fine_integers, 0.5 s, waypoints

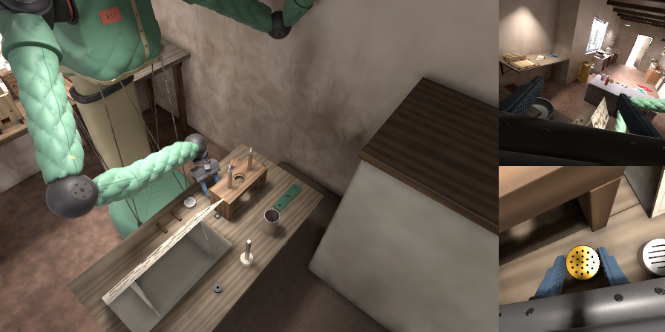R 568 -38 24, 53 -13 -84, -24 -97 0, 49. L 702 409 855, 41 -91 -7, -91 -42 0, 110. Camera 1096 -593 1084, -35 54 -76, 79 60 6
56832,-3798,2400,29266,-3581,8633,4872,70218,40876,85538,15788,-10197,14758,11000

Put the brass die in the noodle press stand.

56066,-1735,11024,29542,-2668,8702,3882,70228,40884,85541,15789,-10217,14767,11000
